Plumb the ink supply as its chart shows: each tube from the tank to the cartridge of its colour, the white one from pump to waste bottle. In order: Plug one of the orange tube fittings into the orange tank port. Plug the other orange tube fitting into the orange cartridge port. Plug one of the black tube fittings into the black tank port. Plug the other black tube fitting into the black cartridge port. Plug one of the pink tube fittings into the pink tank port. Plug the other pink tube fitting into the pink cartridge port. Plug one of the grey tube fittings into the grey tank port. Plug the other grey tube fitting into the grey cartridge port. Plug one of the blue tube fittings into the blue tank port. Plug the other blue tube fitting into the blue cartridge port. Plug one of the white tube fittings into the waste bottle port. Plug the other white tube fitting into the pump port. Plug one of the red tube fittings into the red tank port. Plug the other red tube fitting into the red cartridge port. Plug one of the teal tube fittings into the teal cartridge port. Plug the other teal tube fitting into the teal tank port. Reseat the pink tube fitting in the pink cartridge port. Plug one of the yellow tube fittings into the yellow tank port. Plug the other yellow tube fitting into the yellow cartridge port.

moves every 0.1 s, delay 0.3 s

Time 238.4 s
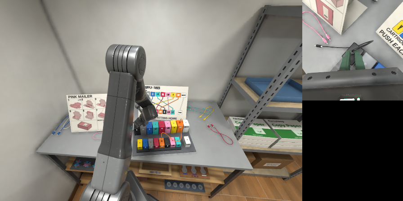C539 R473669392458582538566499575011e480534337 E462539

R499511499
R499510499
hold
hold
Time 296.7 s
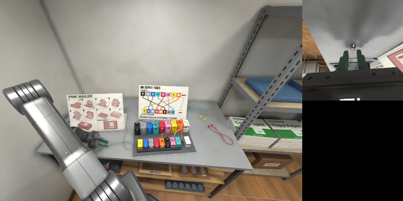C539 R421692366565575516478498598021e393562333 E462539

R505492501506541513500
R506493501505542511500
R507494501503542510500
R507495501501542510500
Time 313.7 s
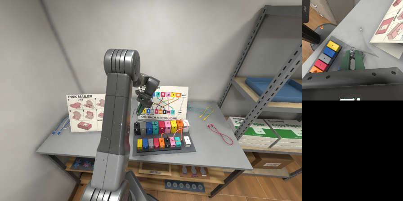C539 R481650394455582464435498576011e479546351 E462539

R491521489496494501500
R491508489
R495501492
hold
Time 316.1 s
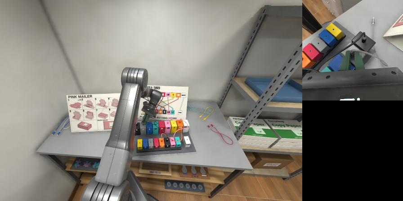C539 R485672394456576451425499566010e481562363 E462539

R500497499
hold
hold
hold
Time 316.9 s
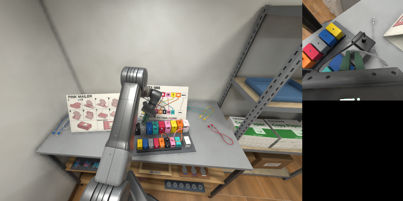C539 R485672393457577452425499566010e481561362 E462539

R500499499
R502495501
R504487503500501499507
R505475504500506496500
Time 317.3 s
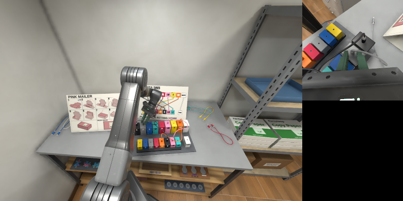C539 R485672394457577452425499566021e481561362 E462539

R505464504500514492500
R502453500497525486500
R499448495494535481500
R496450492493541480500
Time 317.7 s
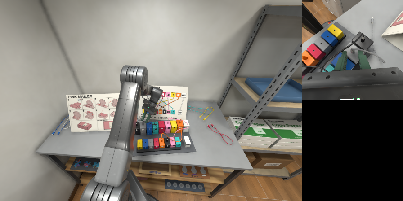C539 R486666395457577453427501568028e481558360 E462539

R494454490492543481500
R494458490492544484500
R494460491493545486500
R495462491493545488500
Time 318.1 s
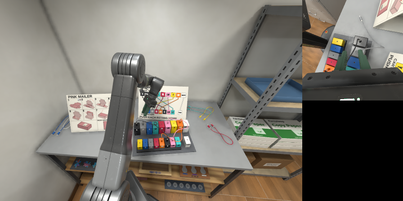C539 R486646394459585467469520593028e479540345 E462539

R494462490493546490500
R494463491494547492500
R494464491494547495500
R494464491495547497500
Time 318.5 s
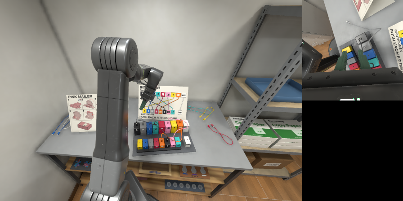C539 R484629391462591484536531588028e474526328 E462539

R495464491496547499500
R493463491497546502500
R491463494497546504500
R486465503497546507500
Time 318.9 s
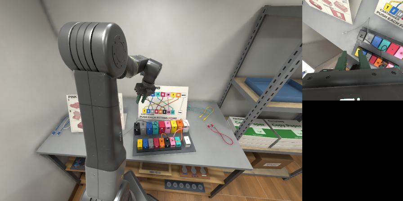C539 R481614388465594502586531541028e470517309 E462539

R481474512495546509500
R478498524490545511500
R478520533486542513500
R482531534486535511500
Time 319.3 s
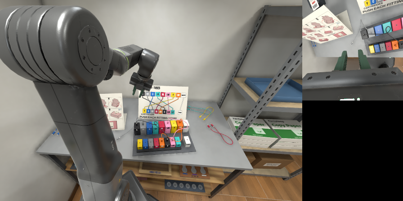C539 R478598387468592521590537477028e466512292 E462539

R486528527488526508500
R491520517493514505500
R494512510498505502500
hold
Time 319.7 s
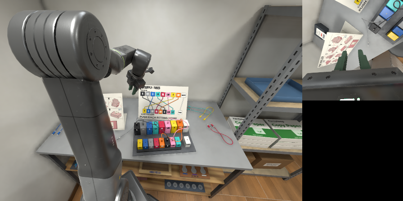C539 R469605400468592524549538422028e465515304 E462539

hold
hold
hold
R500500499
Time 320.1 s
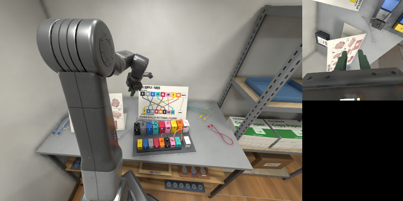C539 R467609404467592523541536416028e465516308 E462539

R500504499e500505501
R500511499e500512501
R499519499e500519501
R499524499e500522502
R499526499e500522502
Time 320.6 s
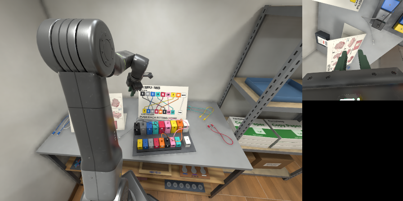C539 R467610404467591523541536416028e465516309 E462538

R500522498e500521501
R500519498e500521500
R500519498e500521500
R499521499e500521501
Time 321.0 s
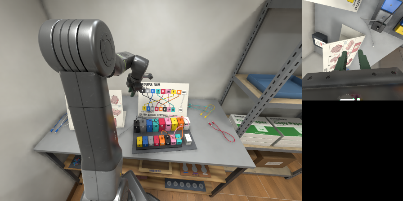C539 R467611404467591523541536416028e465517309 E462539

R499520499e500521500
R499519499e500521500
R500517499e500521499
R500513499e500520498
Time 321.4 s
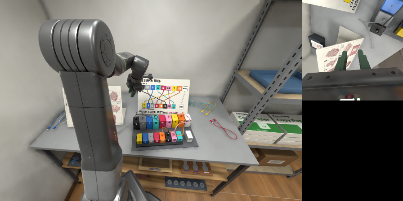C539 R467611404467591523541536416028e465518309 E462539

R500506498e500512498
hold
R499499499
hold
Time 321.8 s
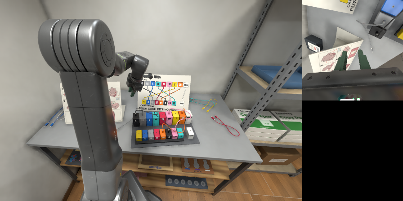C539 R467610404467591523541536416028e465516309 E462539

hold
R498495497501500500500
R495488494502499500500
R487479488504497500500
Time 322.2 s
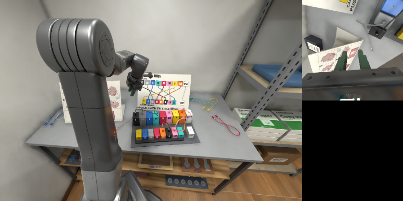C539 R467609404467591523541536416028e465516308 E462539

R478476480504495500500
R466485469502492499500
R459501463498490499500
R464525468491491499500
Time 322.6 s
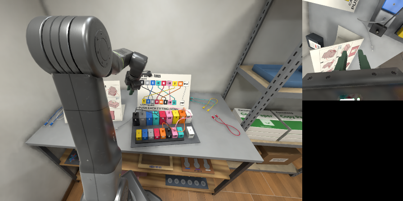C539 R464605402466591525543539418028e464515303 E462539

R474547477486494499500
R483562486483496499500
R490565491483497499500
R494565493483498498500
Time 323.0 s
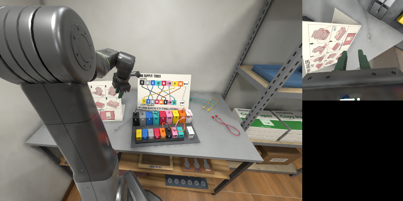C539 R449605390465592518553535423028e461512295 E462539

R495563494484498498500
R495555495487498498500
R496545495490499498500
R497530496494500499500
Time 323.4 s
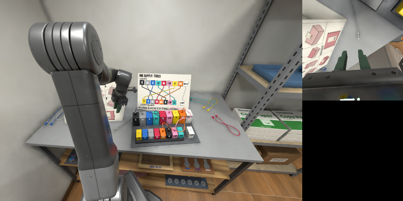C539 R444632385466594493557515419028e457519315 E462539

R498518497497500499500
R499507498
R499502498
hold
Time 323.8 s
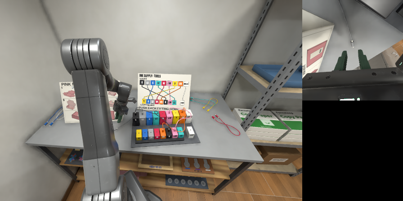C539 R442652383469592478559500419028e454529333 E462539

hold
R498502498500499500500
R496507497
R492515494501497500500
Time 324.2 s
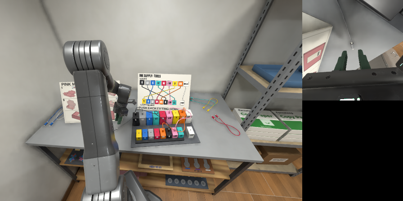C539 R442654383469592477559499419028e454530334 E462539

R490522492502496500500
R490526492502497500500
R492526493501498500500
R495519496
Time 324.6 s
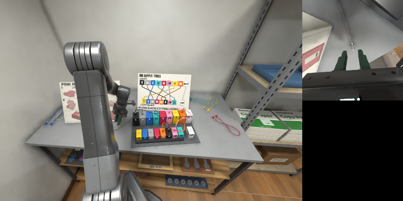C539 R440659381470592476562500421028e451532337 E462539

R498512497500499500500
R499505498
hold
R500500499500500500472
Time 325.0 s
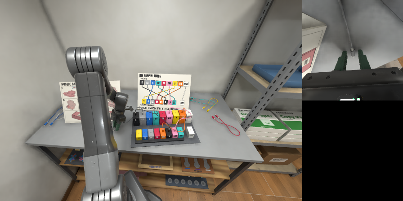C539 R437668379471593476563501423028e449536341 E462539

hold
hold
hold
hold
R499500499
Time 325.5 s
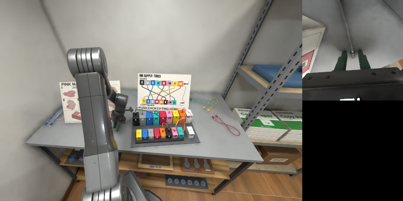C539 R437669379471593476564500423028e449537342 E462539

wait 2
R499494499
R500486499501500501500
R502473498504498503500
R504462497507495505500
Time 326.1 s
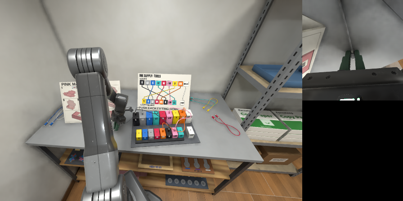C539 R437669379471593476564500423011e449537342 E462539

R506449497513488509500
R508441497520482514500
R509437495525478516500
R511438495529477515500
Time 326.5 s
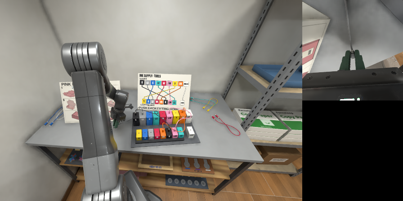C539 R438657379467593482568510427011e453527329 E462539

R517441494532476512500
R524446491534477510500
R535455488536480506500
R545465485537484503500
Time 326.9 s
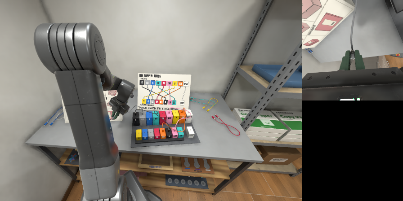C539 R441634378452588501579544457011e460517310 E462539

R553477483536487499500
R558488482535490496500
R560496482535494492500
R560502482534497489500
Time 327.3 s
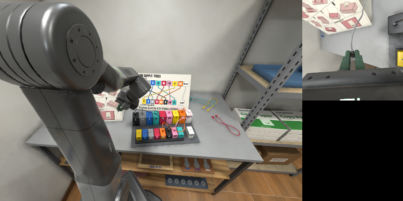C539 R456614373440575529580560509011e465511287 E462539

R559511482531500487500
R556520483528502486500
R545535486522502489500
R531549490516501493500
